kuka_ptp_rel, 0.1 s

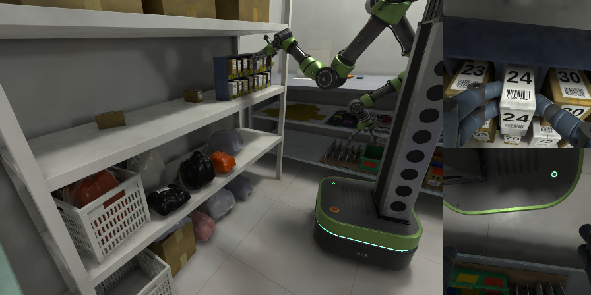R joints -5 -45 100 3 -95 4, 32 -219 525, 0 0 -100, 100 0 0, 126, tips 0 -75 146, 12 74 147, -12 74 147. L joints -32 28 99 26 -63 87, 686 -163 1029, 86 -20 -47, -23 -97 0, 27, tips 0 23 145, 12 -22 146, -12 -22 146. Torso joints 527. Base. Camera 280 1259 1114, 39 -82 -41, -91 -41 -6

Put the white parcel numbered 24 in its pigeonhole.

L: GRIP(27.4)
L: SET_thumb({thumb_x 0.0, thumb_y 2.1, thumb_z 0.0})
L: SET_index({index_x 0.0, index_y -2.0, index_z 0.0})
L: SET_middle({middle_x 0.0, middle_y -2.1, middle_z 0.0})
